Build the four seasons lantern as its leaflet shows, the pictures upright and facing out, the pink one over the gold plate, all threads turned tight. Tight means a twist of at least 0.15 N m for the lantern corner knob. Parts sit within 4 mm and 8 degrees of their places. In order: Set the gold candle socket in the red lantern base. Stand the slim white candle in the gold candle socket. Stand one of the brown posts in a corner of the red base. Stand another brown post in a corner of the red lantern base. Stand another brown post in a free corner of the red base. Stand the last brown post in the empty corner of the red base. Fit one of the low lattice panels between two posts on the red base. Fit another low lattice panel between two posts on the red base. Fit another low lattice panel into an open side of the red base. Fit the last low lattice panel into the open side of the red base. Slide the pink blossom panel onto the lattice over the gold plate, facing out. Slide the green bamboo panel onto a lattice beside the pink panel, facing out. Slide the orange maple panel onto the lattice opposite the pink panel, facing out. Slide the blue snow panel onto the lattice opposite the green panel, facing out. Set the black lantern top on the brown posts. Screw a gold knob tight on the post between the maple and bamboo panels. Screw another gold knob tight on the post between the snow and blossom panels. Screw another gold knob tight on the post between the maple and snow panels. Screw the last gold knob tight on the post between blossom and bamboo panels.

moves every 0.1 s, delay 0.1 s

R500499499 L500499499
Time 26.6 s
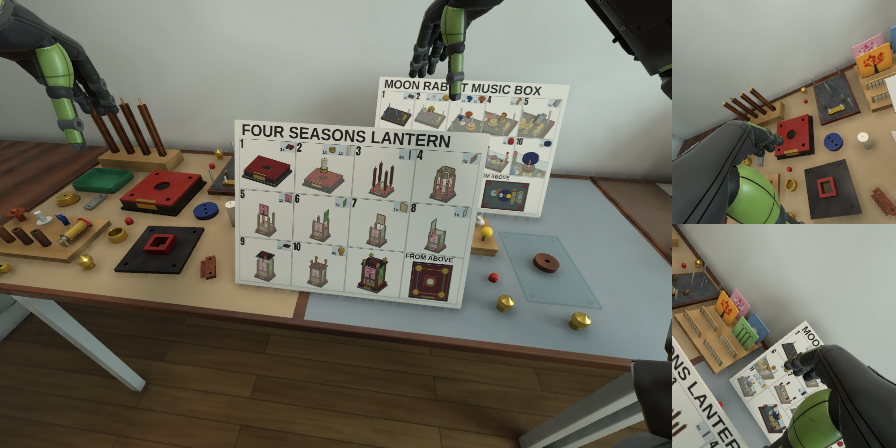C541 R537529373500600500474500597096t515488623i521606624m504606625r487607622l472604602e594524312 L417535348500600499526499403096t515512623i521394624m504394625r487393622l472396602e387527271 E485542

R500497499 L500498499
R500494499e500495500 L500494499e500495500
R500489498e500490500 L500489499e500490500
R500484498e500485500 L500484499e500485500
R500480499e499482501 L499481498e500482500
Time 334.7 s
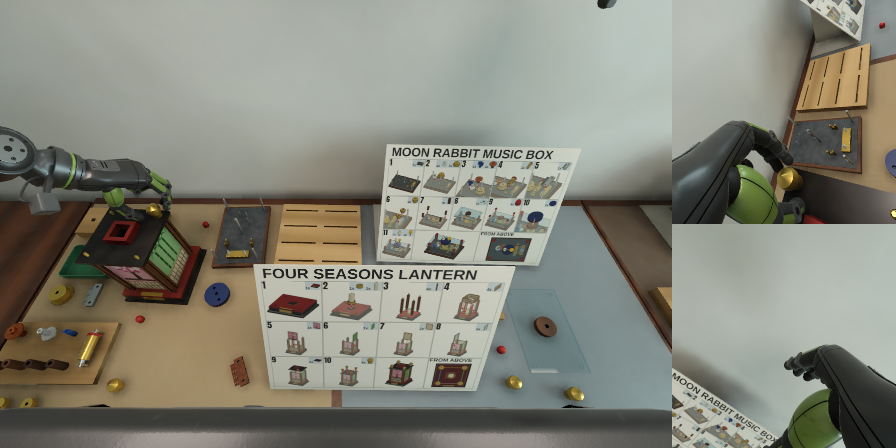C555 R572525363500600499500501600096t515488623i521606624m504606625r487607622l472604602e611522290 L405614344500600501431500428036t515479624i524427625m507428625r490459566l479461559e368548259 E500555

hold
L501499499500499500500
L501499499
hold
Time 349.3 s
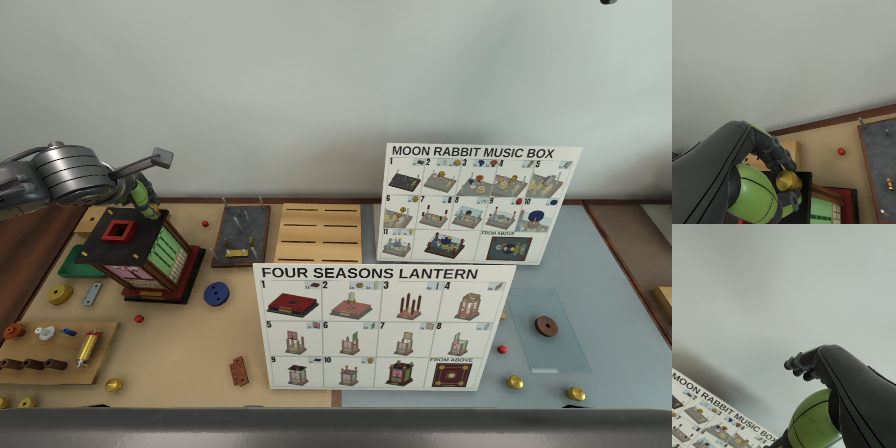C555 R572524362500600499500501600096t515488623i521606624m504606625r487607622l472604602e611521290 L405614344499600500532500405018t516470624i524438626m506437625r490459557l478458551e369544262 E500555

L499499500500541500500
L499499499500536499500t499488497r500498499
L499499499500532499500e500499494
L499498500501532500500
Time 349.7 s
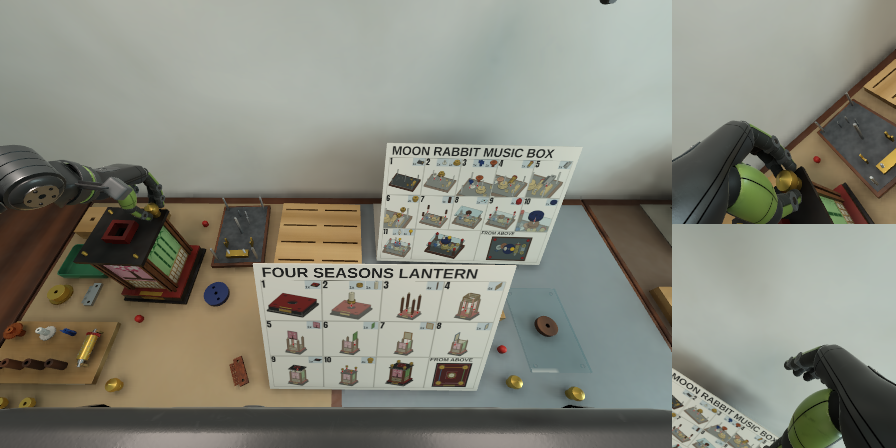C555 R572525363500600499500501600096t515488623i521606624m504606625r487607622l472604602e611521290 L405614344500600500477500403018t515470624i524438626m506437625r490457556l478458551e367545255 E500555

L499498500501532500500
L500499500500531500500
Re499499501 L501499499500532501500e503505513
L501499499500537501500
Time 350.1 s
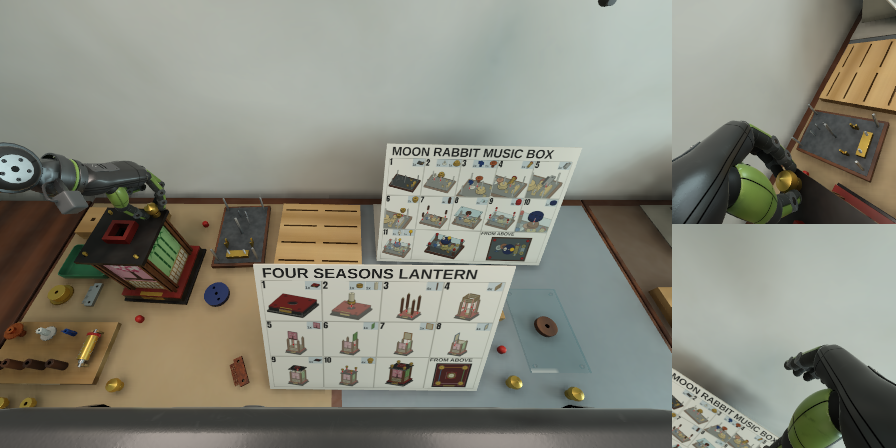C555 R572525363500600499500501600096t515488623i521606624m504606625r487607622l472604602e611521290 L405614344500600500436500423018t515470625i524438626m506437625r490457556l478458551e368546258 E500555

Re500501500 L501499498500540500500e506509524
L501499499500545499500
L501499499500549500500
L501498500501551500500
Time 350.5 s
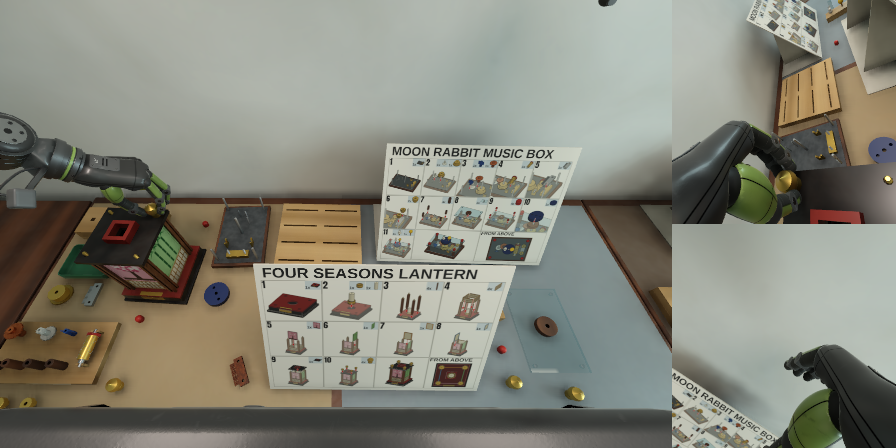C555 R572525363500600499500501600096t515488623i521606624m504606625r487607622l472604602e611521290 L405614344501600500403501478018t515470625i524438626m506437625r490457556l478458551e372549271 E500555

L501499499501552500500e523502545
L501499499500552501500
L501498499500552502500e530500543
L501499499500552502500e531497539
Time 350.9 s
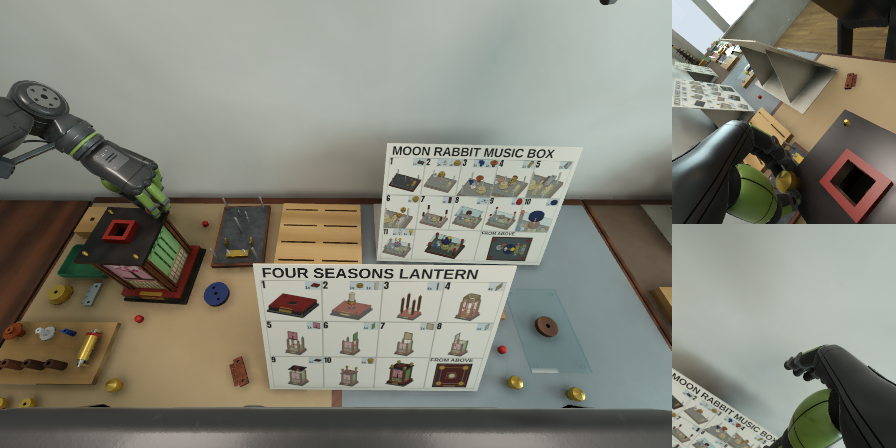C555 R572524362500600499500501600096t515488623i521606624m504606625r487607622l472604602e611521290 L405614344502600500414502551017t515470624i524438626m506437625r490457556l478458551e382550288 E500555

L500499499500551501500t500489497i499506498
L499498499500537501500t500495499i500503499m500502499
Lt500501500i500499500m500499500
Lt500503500i500497500m500497500
